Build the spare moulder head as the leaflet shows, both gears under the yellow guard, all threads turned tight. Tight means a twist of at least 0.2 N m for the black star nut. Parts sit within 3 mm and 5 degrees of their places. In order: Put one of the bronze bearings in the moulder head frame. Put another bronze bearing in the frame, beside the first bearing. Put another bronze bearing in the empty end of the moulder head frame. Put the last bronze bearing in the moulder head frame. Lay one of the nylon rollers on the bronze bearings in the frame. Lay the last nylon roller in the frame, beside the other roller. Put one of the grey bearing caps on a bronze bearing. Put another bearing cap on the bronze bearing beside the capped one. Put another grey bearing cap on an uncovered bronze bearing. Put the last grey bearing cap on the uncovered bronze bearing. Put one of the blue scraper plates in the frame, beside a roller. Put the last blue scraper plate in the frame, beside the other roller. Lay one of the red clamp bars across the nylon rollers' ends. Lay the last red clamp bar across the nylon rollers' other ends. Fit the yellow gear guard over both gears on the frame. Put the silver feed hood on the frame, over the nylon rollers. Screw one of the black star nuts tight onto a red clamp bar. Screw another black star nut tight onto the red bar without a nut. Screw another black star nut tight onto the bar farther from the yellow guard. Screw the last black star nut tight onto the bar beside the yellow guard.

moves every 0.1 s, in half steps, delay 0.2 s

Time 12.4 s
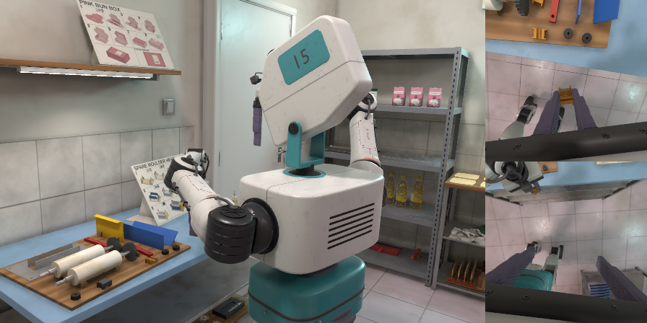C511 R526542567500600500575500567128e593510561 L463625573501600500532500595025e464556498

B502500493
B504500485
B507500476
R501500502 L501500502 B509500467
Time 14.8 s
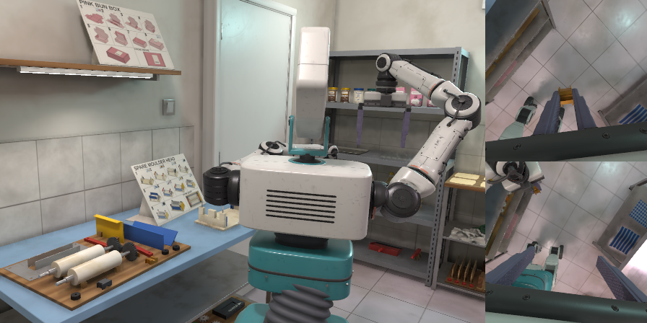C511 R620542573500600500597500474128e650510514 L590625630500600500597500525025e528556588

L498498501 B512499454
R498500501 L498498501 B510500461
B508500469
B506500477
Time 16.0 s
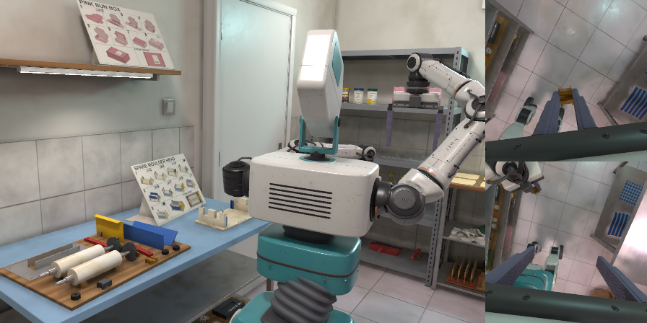C511 R639542570500600501590500456128e659510509 L621624631500600501600500506025e551555604

B547503561
R498500504 L499500498498500501500 B552503567
B556503572
L498500501 B559504576
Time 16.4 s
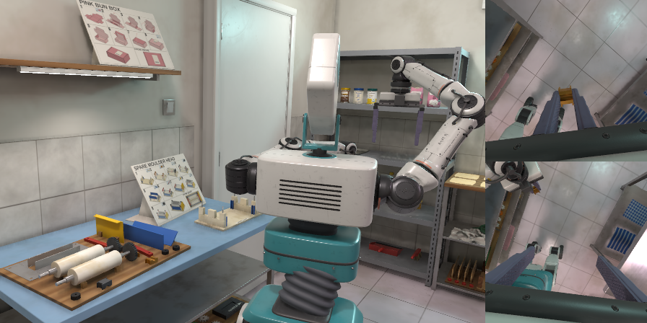C511 R635542597500600500595500469128e663510536 L608624655500600501598500520025e544555617

B561505579
B561505580
B560505579
B558504576
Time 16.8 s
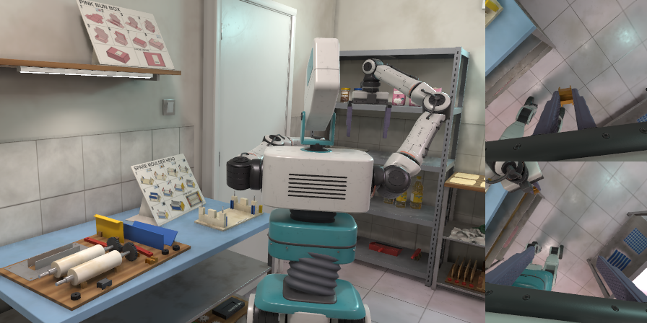C511 R621542639500600500600500491128e662509586 L582624689500600500591500542025e528556637

B556504572
B552503567
B547503561
B541502554
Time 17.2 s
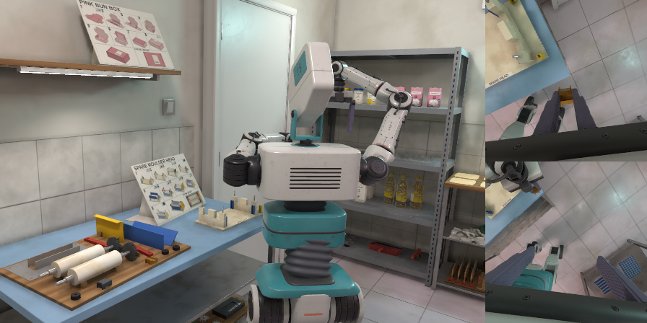C511 R597542676500600500599500515128e649509634 L547624716500600500579500562025e507556653

L503498498 B534501545
B527501535
R505500496 B519501525
B511500514
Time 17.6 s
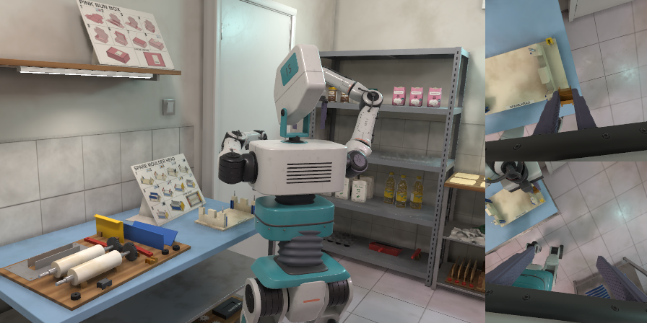C511 R575542700500600500595500531128e634509666 L519625731500600500567500574025e491556661

L503498498
hold
R503498498
hold
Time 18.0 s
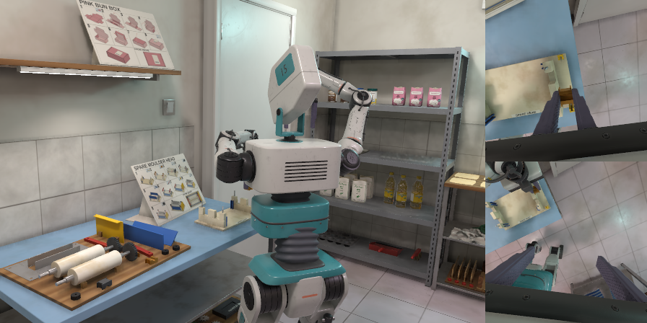C511 R568543705500600500593500536128e628510675 L511625734500600500563500577025e486556663

hold
hold
hold
R500530500 L485510497500498500500
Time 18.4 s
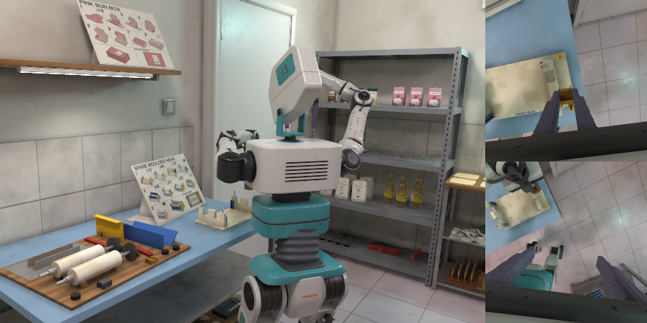C511 R568542705500600500593500536128e629510675 L512625734500600500563500577025e486556663

R500562500 L469520496500496500500
R500586500 L458528494500494500500
R500600500 L454532492500494500500
R500606500e531538521 L460528493500494500500
